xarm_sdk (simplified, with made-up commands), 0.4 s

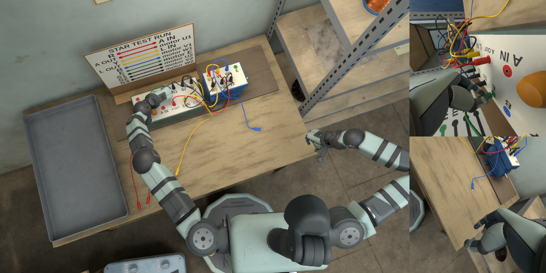R 382 -255 971, -28 -16 -95, 80 50 -33, 17, tips 13 18 105, 13 60 106, 5 36 62, -8 34 55. L 682 349 942, 70 13 -70, -19 98 -1, 0, tips 14 -31 104, 15 -48 106, 6 -38 53, -9 -36 47. Base. Camera 135 201 2268, 24 -1 -97, -6 -100 0
right.set_servo_cartesian([382.4, -255.0, 971.2, -160.9, -0.6, 121.5])
right.set_gripper_position(182)
right.move_thumb(12.7, 18.4, 104.6)
right.move_index(12.8, 60.1, 105.6)
right.move_middle(4.6, 36.4, 62.4)
right.move_ring(-8.4, 33.7, 55.4)
left.set_servo_cartesian([682.2, 348.6, 942.2, -179.4, 45.3, -168.4])
left.set_gripper_position(0)
left.move_thumb(14.5, -31.1, 104.2)
left.move_index(15.4, -48.1, 105.9)
left.move_middle(5.5, -37.9, 52.7)
left.move_ring(-8.7, -36.3, 46.8)
base.move(0.0, 0.0, 0.0)

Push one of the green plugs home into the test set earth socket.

right.set_servo_cartesian([382.7, -254.8, 971.1, -160.9, -0.7, 121.4])
right.set_gripper_position(181)
right.move_thumb(12.6, 18.6, 104.6)
right.move_index(12.7, 59.9, 105.6)
right.move_middle(4.5, 36.5, 62.6)
right.move_ring(-8.4, 33.4, 55.9)
left.set_servo_cartesian([685.2, 347.4, 948.9, -179.4, 45.2, -168.3])
left.set_gripper_position(20)
left.move_thumb(15.5, -29.6, 104.2)
left.move_index(13.6, -49.6, 105.9)
left.move_ring(-9.0, -35.5, 46.7)
